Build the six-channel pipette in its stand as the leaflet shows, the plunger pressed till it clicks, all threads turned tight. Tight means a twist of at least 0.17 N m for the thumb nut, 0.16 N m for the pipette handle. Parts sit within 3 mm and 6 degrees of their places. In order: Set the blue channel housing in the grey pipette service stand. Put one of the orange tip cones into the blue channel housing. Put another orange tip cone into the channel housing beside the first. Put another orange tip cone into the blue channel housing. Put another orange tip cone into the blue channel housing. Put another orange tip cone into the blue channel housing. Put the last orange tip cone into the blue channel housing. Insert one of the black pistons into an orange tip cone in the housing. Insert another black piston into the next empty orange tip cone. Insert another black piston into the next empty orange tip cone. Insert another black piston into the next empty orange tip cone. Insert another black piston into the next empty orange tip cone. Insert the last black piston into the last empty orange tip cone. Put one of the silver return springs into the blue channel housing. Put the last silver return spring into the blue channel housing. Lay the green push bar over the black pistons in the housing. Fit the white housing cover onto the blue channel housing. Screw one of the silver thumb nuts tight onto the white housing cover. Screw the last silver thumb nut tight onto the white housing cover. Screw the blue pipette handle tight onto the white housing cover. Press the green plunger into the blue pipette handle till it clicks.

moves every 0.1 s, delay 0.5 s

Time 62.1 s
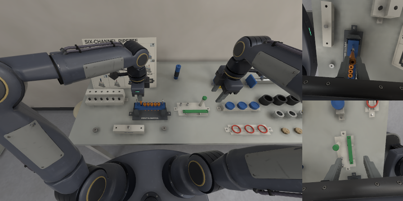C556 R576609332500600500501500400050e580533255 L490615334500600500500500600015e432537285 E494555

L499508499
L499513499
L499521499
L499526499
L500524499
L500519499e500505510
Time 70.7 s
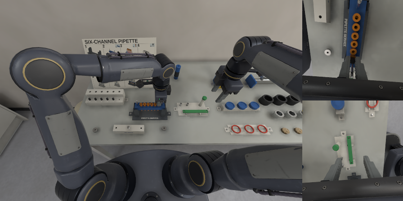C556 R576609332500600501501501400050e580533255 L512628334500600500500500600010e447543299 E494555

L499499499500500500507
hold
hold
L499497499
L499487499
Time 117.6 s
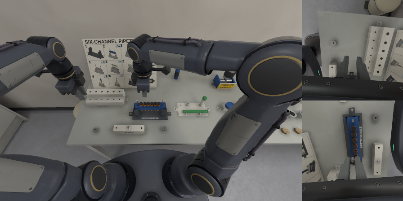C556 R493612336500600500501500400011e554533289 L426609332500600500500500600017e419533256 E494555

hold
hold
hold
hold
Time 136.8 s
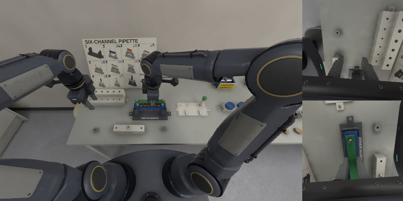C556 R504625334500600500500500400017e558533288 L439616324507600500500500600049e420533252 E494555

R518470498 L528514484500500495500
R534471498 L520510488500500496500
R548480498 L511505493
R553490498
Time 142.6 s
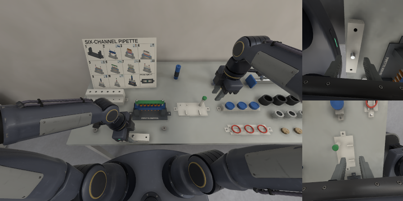C556 R576609332500600500500500400030e580533256 L480640298525597499505500600050e421533258 E494555

hold
hold
hold
L499499499500500500474
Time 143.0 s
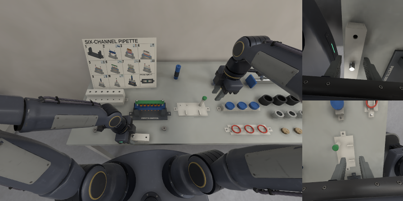C556 R576609332500600500500500400030e580533256 L480650298525597498505500600050e422534269 E494555

hold
hold
hold
hold
hold
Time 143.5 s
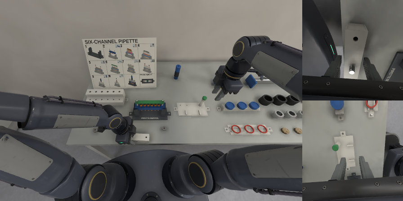C556 R576609332500600500500500400030e580533256 L480651298525597499505500600050e422535272 E494555

L500494500
L500484500
L503472504
L507463512
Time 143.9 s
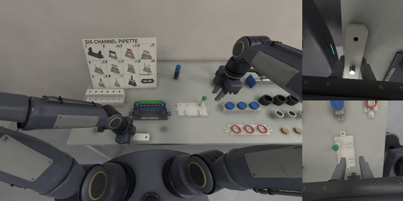C556 R576609332500600500500500400030e580533256 L480651298525597499505500600034e422535272 E494555

L512460521500499500500
L516461527
L518463531500498500500
L519465534
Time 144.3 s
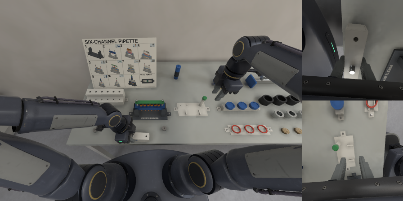C556 R576609332500600499500499400030e580533256 L480647298525597499505500600033e422534268 E494555

L518466534
L519466534501499500500
L518468532501498500500
L517470531
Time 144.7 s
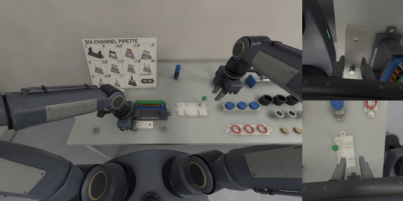C556 R576609332500600500500500400030e580533256 L486630308524597499504500600033e421533263 E494555

L516477528500498499500
L513489523
L509501515
L504510507
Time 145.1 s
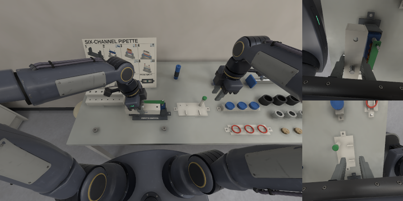C556 R576609332500600500500500400030e580533256 L494616322524597500502500600033e424534271 E494555

L501512502
hold
L499502499
hold
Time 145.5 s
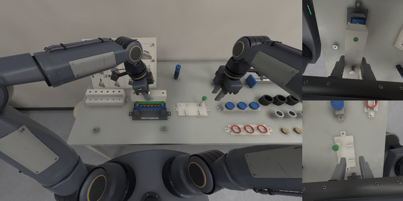C556 R576609332500600500500500400030e580533256 L500609333525597500500500600033e428536281 E494555

hold
hold
L500508499
L499517499
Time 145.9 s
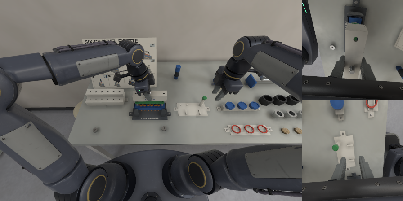C556 R576609332500600500500500400030e580533256 L501612334525597500500500600033e429537284 E494555

L499522498
L499519499
L500514499
L500508499
L499504498
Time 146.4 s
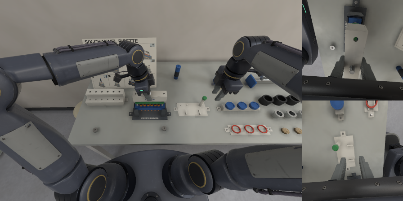C556 R576609332500600500500500400030e580533256 L501614335525597500500500600033e429537284 E494555

L499501499
hold
hold
L500504499
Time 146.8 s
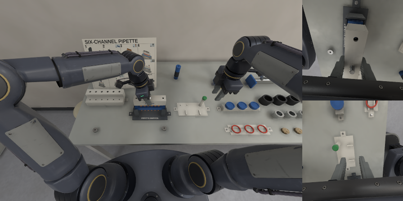C556 R576609332500600500500500400030e580533256 L501621334525597500500500600033e430539287 E494555

L500509498
L500509499
L499505499500499500517
hold
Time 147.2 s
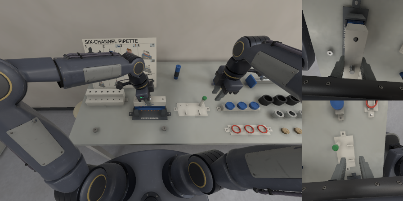C556 R576609332500600500500500400030e580533256 L501623334525597500500500600033e430539287 E494555

hold
hold
hold
hold
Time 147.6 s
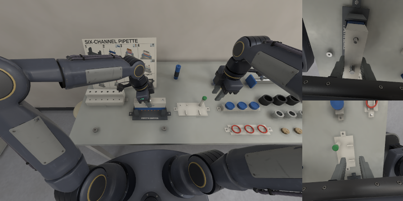C556 R576609332500600500500500400030e580533256 L501626334525597500500500600033e430539288 E494555

L500497499
L500487499
L498475499500500500492
L491469496500498500500
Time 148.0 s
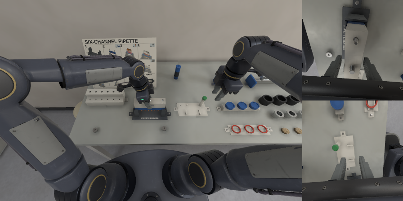C556 R576609332500600500500500400030e580533256 L501627334525597500499500600050e430539288 E494555

L481471492500493501500
L468483487499478503500
L457495483497462505500
L450505480497455505500
L447509479497456505500
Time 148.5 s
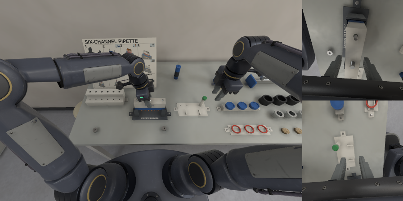C556 R576609332500600499500499400030e580533256 L500622334525597500499500600050e430538286 E494555

L445511478497457505500
L444511477496458505500
L444511477495457504500
L445510477495457502500
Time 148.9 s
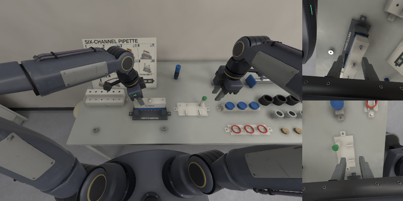C556 R576609332500600499500499400030e580533256 L491614331522597504478501597042e425534272 E494555

L446510476494457501500
L449511476494458501500
L454513479494457501500
L463515483494460501500
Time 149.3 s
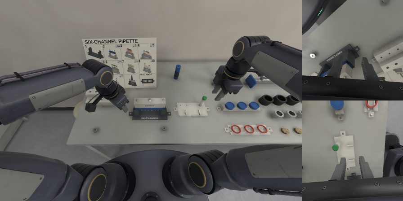C556 R576609332500600499500499400030e580533256 L466619321509599510419501559042e422532254 E494555

L473521487496475501500
L480526491498490501500
L488527494
L494525497
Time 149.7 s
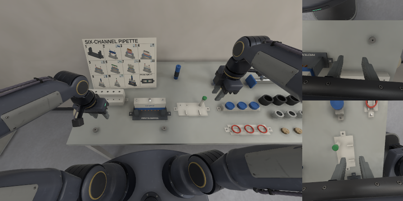C556 R576609332500600499500499400030e580533256 L447623313503600506400502509042e421533241 E494555

L498515499
L500505499
L500500499501500500500
hold
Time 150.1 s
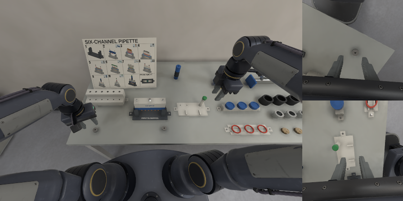C556 R576609332500600500500500400030e580533256 L431632306500600500407500463042e422533241 E494555

hold
L498509504
L496519508
L496525509
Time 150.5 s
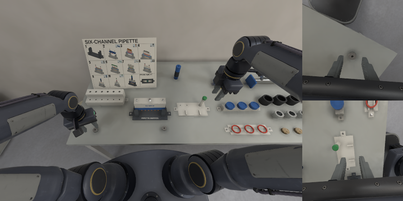C556 R576609332500600500500500400030e580533256 L430639306500600500407500463042e421532245 E494555

L497526506
L498524503
L500520501
L500512499
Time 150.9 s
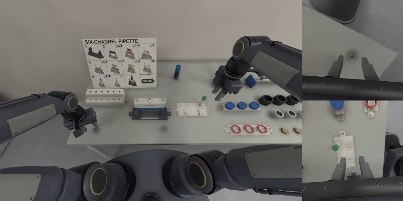C556 R576609332500600500500500400030e580533256 L430640306500600500407500463042e421532246 E494555

L500505499
hold
hold
hold
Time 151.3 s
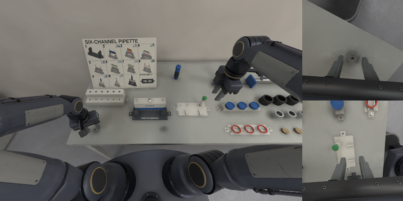C556 R576609332500600500500500400030e580533256 L428651309500600500407500463042e419534258 E494555

L500500499500500500475
hold
hold
hold
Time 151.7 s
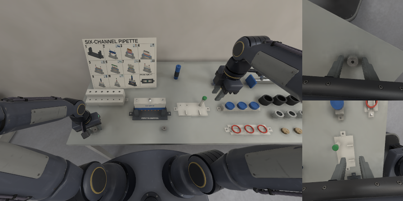C556 R576609332500600500500500400030e580533256 L428655309500600500407500463042e418534262 E494555

hold
hold
hold
L500499499500500500494
L500493499
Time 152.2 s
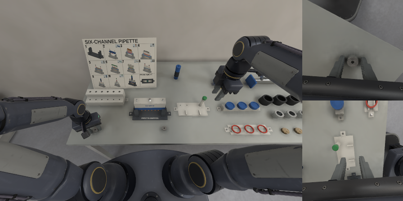C556 R576609332500600500500500400030e580533256 L428655309500600500407500463037e418534262 E494555

L501482500
L507472503
L518465507500498500500
L529465512500495500500
L536468516500493500500
L540472518500492500500
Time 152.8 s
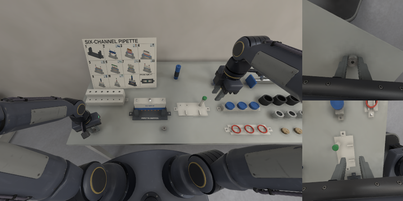C556 R576609332500600499500499400030e580533256 L428654309500600500407500463022e418534261 E494555

L542474518500492500500
L542475518500492499500
L543475518500492499500
L543475519500492499500
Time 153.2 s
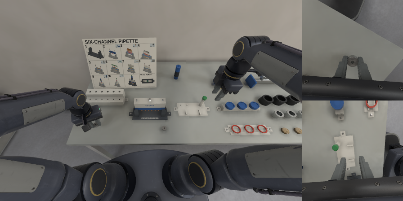C556 R576609332500600500500500400030e580533256 L435641312500600500408500460022e420533254 E494555

L543475518500492500500
L542475518501492500500
L541476518501492500500
L536480516500493499500
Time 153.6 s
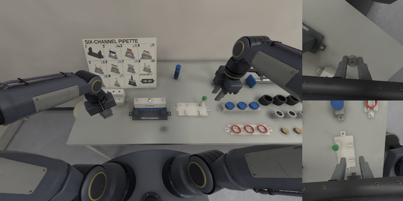C556 R576609332500600500500500400030e580533256 L452629320499600500414499450022e422533259 E494555

L529487512500494500500
L521496508500496500500
L513506505
L506510502
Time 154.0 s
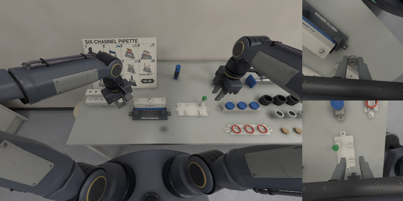C556 R576609332500600500500500400030e580533256 L470619328499600500420499440022e427533269 E494555

L501506500
hold
hold
hold
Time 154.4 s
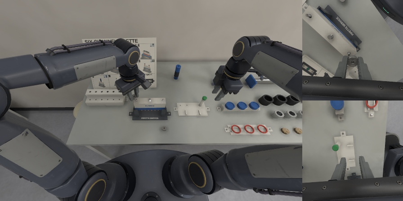C556 R576609332500600500500500400030e580533256 L483613333499600500426499433022e433534278 E494555

hold
hold
hold
L499499499
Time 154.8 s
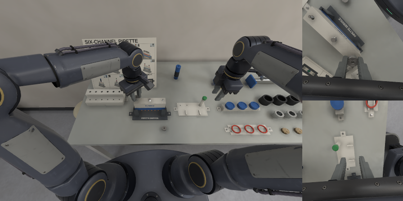C556 R576609332500600500500500400030e580533256 L485616334500600500426499433022e434534280 E494555

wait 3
L499500499
L499502500
L499504500
L500505499
L500503499
hold
hold
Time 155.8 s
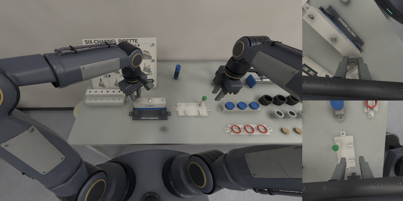C556 R576609332500600500500500400030e580533256 L484616334500600500426500433022e434534280 E494555

hold
L500503499
L500506499501504500500
L499505499501523500500
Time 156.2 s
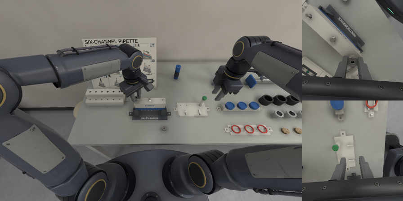C556 R576609332500600500500500400030e580533256 L485618334500600500426499433022e434535280 E494555

L500502499500545500500e491503508
L500502499500556500500
L500502499499559500500
L500502499500560500500
L500502499500560500500
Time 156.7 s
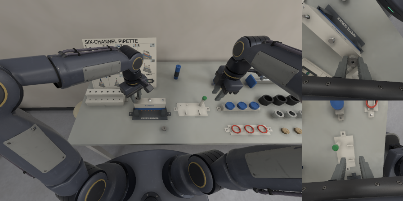C556 R576609332500600500500500400030e580533256 L485619334500600500422500437022e434535281 E494555

L500502499500560500500
L500502499499559500500
L500502499500559500500
L499502499500558500500e489509510
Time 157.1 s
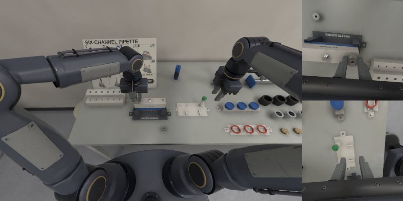C556 R576610332500600499500499400030e580533256 L485620334500600500401500511022e431537283 E494555

L499502499500560500500
L499502499500559500500
L499502499500560500500
L499502499500559500500
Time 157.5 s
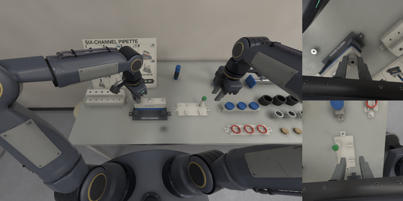C556 R576610332500600500500500400030e580533256 L485620334500600500442500582022e428539286 E494555

L499502499500560500500
L499502499500559500500e489514514
L499502499500559500500
L499502499500559500500
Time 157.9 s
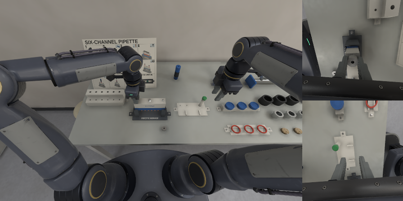C556 R576610332500600500500500400030e580533256 L485620334500600500523500597022e423542290 E494555

L499502499500560500500
L499502499500556500510e490518514
L499502499500536500500
hold
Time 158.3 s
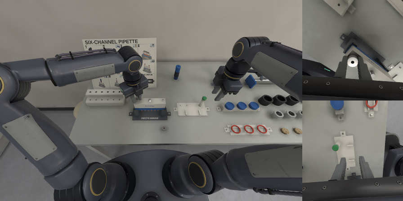C556 R576610332500600500500500400030e580533256 L485620334500600500588500547022e419547294 E494555

hold
L500500499500496500500
L500498499500477500500
L500497500501455500500
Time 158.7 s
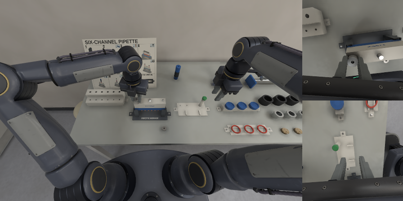C556 R576610332500600499500499400030e580533256 L485620334500600500596500471022e415552299 E494555

L500497500501444500500
L500498499500442500500
L500499499500441500500
L499500499500441500500e509489491
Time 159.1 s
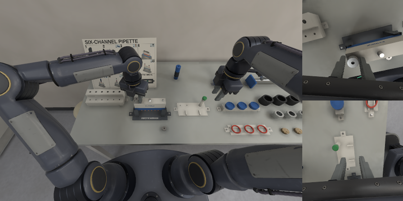C556 R576610332500600500500500400030e580533256 L485621334500600500594500467032e415554300 E494555

L499500499500442500500
L499499499500442500500
L500499499500441500500
L500499499500441500500
